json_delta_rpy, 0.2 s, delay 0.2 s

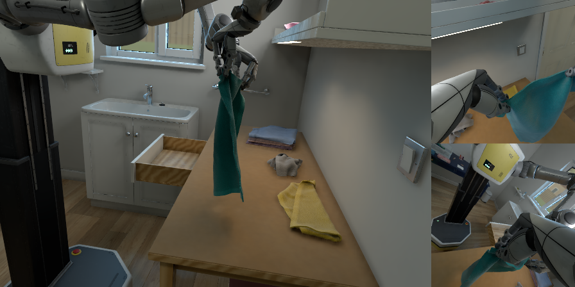R 644 -109 1285, 0 14 -99, -77 63 9, 0, tips 17 39 134, 26 53 135, 9 54 137, -11 52 132. L 695 50 1230, -4 -40 -92, -99 10 0, 0, tips 17 -42 135, 27 -53 135, 9 -55 136, -11 -51 132. Base. Camera 735 -962 1363, -10 94 -33, 99 14 8

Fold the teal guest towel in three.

{"right": {"position": {"x": 6.5, "y": -3.3, "z": -8.0}}, "left": {"position": {"x": -12.2, "y": 7.1, "z": 11.3}, "rotation": {"roll": 3.9, "pitch": -0.4, "yaw": 2.1}}}
